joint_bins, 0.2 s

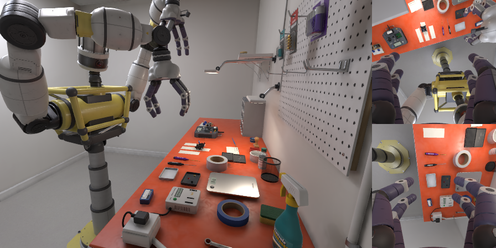R joints 141 16 -118 86 139 -80 43, 662 -56 1175, 8 11 -99, 97 20 10, 119, tips 29 -73 234, 29 72 235, -29 72 235, -29 -72 234. L joints 164 11 -133 59 -21 115 -59, 535 201 1499, 0 0 -100, -7 -100 0, 202, tips 29 117 235, 29 -117 234, -29 -117 234, -29 117 234. Torso joints 510. Camera 1146 -841 1333, -44 87 -24, 89 45 0

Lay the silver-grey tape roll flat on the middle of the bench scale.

118 120 128 123 117 139 170 152 128 128 128 128 128 128 128 128 128 128 128 128 128 128 128 127 128 128 128 255 128 128 128 128 128 128 128 128 128 128 128 128 127
